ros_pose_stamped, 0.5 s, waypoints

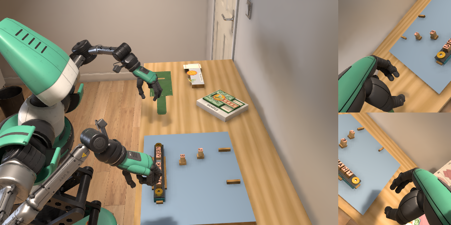R 436 -295 221, 1 0 -100, 98 19 1, 38, tips 15 21 124, 24 73 125, 6 73 125, -10 40 65, -22 39 60. L 450 224 195, 4 0 -100, -95 32 -3, 38, tips 15 -20 125, 24 -73 125, 6 -73 126, -10 -40 66, -21 -39 60. Base. Camera 511 -934 899, 2 83 -56, 100 -4 -3
right_pose: {position: {x: 0.4363, y: -0.2952, z: 0.2211}, orientation: {x: 0.635, y: 0.772, z: 0.005, w: 0.002}}
right_gripper: {position: 0.0375}
right_thumb: {thumb_x: 0.0148, thumb_y: 0.0207, thumb_z: 0.1240}
right_index: {index_x: 0.0236, index_y: 0.0732, index_z: 0.1253}
right_middle: {middle_x: 0.0064, middle_y: 0.0734, middle_z: 0.1252}
right_ring: {ring_x: -0.0100, ring_y: 0.0398, ring_z: 0.0654}
right_little: {little_x: -0.0217, little_y: 0.0393, little_z: 0.0596}
left_pose: {position: {x: 0.4499, y: 0.2238, z: 0.1949}, orientation: {x: -0.583, y: 0.813, z: -0.012, w: 0.014}}
left_gripper: {position: 0.0383}
left_thumb: {thumb_x: 0.0152, thumb_y: -0.0199, thumb_z: 0.1246}
left_index: {index_x: 0.0241, index_y: -0.0730, index_z: 0.1252}
left_middle: {middle_x: 0.0061, middle_y: -0.0733, middle_z: 0.1256}
left_ring: {ring_x: -0.0098, ring_y: -0.0400, ring_z: 0.0659}
left_little: {little_x: -0.0212, little_y: -0.0387, little_z: 0.0599}
base: {forward: 0.0000, left: 0.0000, turn_left: 0.000}

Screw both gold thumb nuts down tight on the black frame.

right_pose: {position: {x: 0.4331, y: -0.3054, z: 0.2308}, orientation: {x: 0.612, y: 0.791, z: 0.001, w: 0.002}}
right_gripper: {position: 0.0378}
right_thumb: {thumb_x: 0.0147, thumb_y: 0.0206, thumb_z: 0.1240}
right_ring: {ring_x: -0.0101, ring_y: 0.0399, ring_z: 0.0656}
right_little: {little_x: -0.0206, little_y: 0.0387, little_z: 0.0597}
left_pose: {position: {x: 0.4340, y: 0.3140, z: 0.2324}, orientation: {x: -0.610, y: 0.793, z: -0.004, w: 0.006}}
left_gripper: {position: 0.0385}
left_thumb: {thumb_x: 0.0154, thumb_y: -0.0204, thumb_z: 0.1245}
left_middle: {middle_x: 0.0061, middle_y: -0.0738, middle_z: 0.1256}
left_ring: {ring_x: -0.0098, ring_y: -0.0400, ring_z: 0.0655}
left_little: {little_x: -0.0210, little_y: -0.0387, little_z: 0.0598}
base: {forward: 0.0001, left: 0.0000, turn_left: 0.000}
